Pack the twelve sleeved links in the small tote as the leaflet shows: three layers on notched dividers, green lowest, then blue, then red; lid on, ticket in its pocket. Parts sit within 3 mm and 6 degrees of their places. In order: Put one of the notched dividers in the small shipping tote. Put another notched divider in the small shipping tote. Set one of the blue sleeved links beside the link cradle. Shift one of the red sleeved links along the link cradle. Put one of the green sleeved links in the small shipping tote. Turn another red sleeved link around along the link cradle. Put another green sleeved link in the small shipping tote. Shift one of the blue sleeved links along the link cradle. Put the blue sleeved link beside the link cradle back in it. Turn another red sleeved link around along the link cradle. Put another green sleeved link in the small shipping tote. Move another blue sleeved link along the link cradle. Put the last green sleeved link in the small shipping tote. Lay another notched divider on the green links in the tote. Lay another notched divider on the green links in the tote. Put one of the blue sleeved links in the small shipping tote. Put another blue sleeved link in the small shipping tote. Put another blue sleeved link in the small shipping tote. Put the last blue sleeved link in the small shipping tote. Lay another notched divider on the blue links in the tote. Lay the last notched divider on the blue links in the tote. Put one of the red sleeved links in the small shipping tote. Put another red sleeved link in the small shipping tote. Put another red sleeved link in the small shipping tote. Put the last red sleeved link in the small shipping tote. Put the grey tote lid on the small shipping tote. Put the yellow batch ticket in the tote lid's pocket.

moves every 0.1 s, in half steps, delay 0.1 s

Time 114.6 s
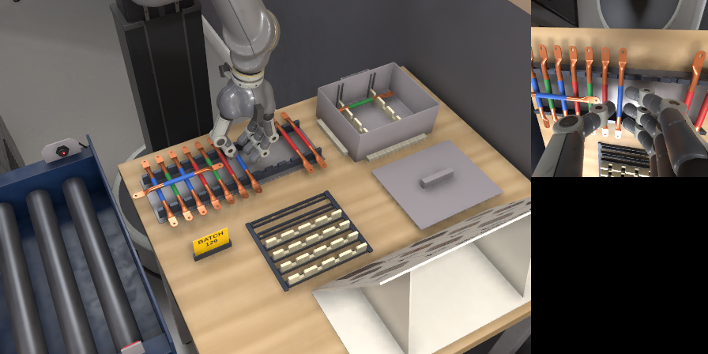C549 R486702447489599495589512545013t500481676i530517678m500517678r470517678e450548477

R498516499
R498520499
R500520500
R499518502
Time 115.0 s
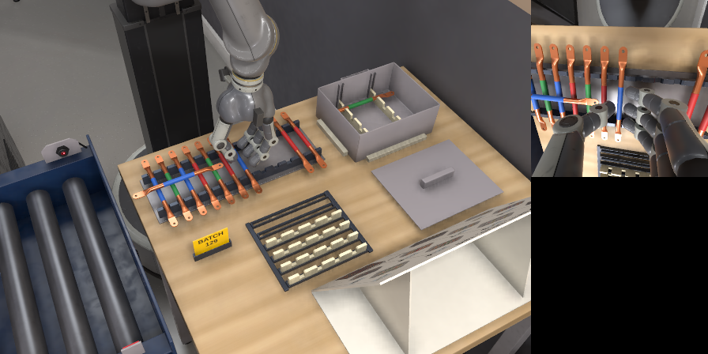C549 R486705447489599495589513545013t500481676i530517678m500517678r470517678e451550475

R498514499
R498508499t500500499
R498504499t500499500
R498502499501500498500t500498500
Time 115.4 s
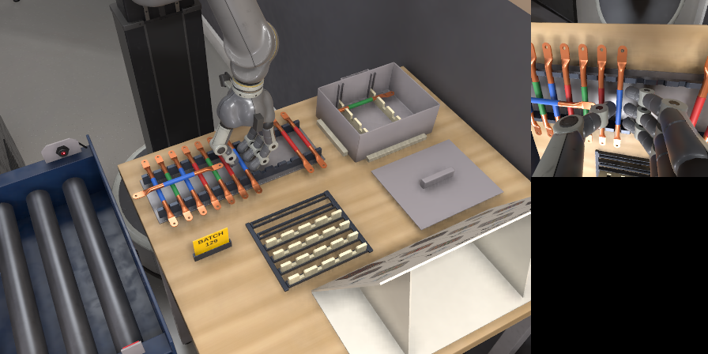C549 R486707447489599494589513545012t500482676i530517678m500517678r470517678e453552474

Rt500503500i500495499m500497500r500496500
Rm500496500
Rt500503501i500495500m500496500r500496500
Rt500499500i500499500m500496500r500495500
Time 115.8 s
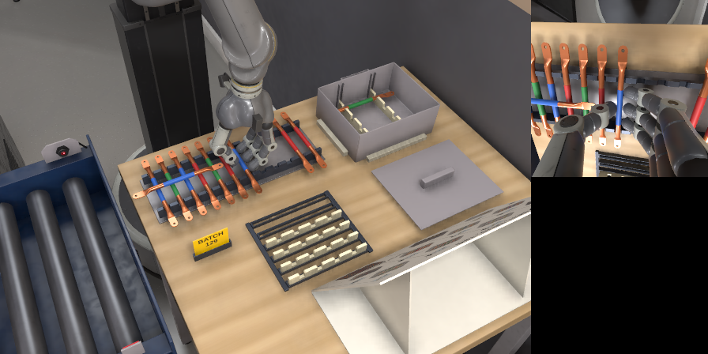C549 R485708447489599495589512545008t500484675i530515678m500515678r470515678e452552473

Rt500498500i500501500m500499500r500501500
Rt500505498i500498499m500498499r500498499
Rt500512496i500495498m500496498r500496498
Rt500516494i500492497m500493497r500492497
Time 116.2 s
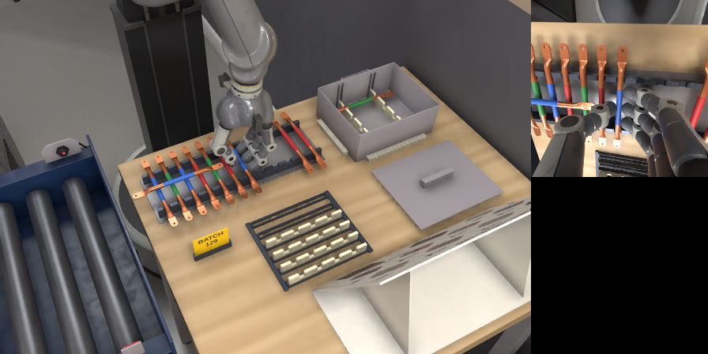C549 R485708447489599495589512545007t500484675i530514678m500514678r470514678e452552473

Rt500514494
Ri500492497m500492497r500492497
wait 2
R502492501
R504484501
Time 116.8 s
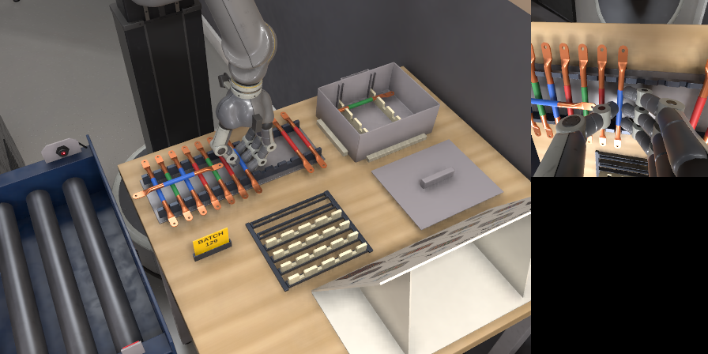C549 R485708447489599495589512545004t500486675i530513678m500513678r470513678e452552473

R511480506
R522480511
R543484522
R559490531501500498500
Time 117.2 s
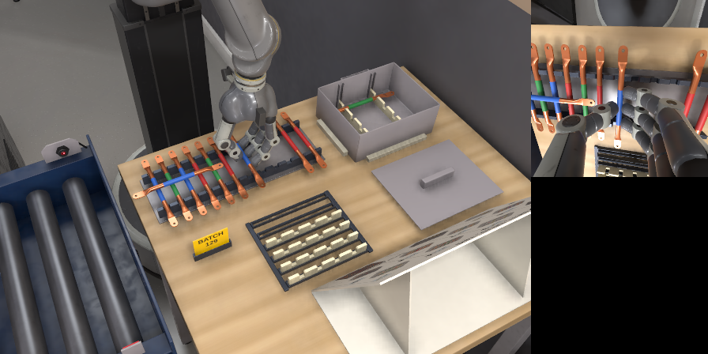C549 R488704448490599495589512545004t500486675i530513678m500513678r470513678e452549476

R552498527
R533506517
R515506507503500499500
hold
